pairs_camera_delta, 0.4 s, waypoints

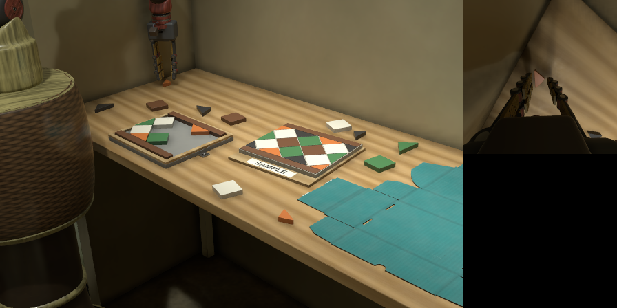R -220 -277 2138, 5 90 43, 98 5 -21, 36. Base. Camera 709, -5 -90 -43

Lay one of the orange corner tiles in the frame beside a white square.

position x=+0 y=+10 z=+5 rotation rx=+0.4 ry=+0.4 rz=+0.3 | base forward=+0 left=+0 turn_left=+0.0
